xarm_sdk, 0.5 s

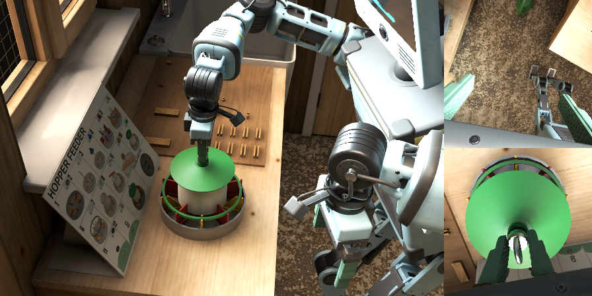R 509 -88 203, 0 0 -100, 25 97 0, 25. L 358 375 398, 0 0 -100, 0 -100 0, 110. Base. Camera 633 862 1082, -13 -73 -67, -99 15 4
right.set_servo_cartesian([509.4, -87.6, 203.5, 179.9, -0.1, 165.8])
right.set_gripper_position(194)
left.set_servo_cartesian([358.0, 375.4, 398.0, 180.0, -0.2, 0.1])
left.set_gripper_position(850)
base.move(0.0, 0.0, 0.0)

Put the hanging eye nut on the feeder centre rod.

right.set_servo_cartesian([509.8, -87.7, 201.3, 179.8, -0.3, 98.7])
right.set_gripper_position(5)
left.set_servo_cartesian([358.6, 375.6, 397.8, 180.0, -0.2, 0.1])
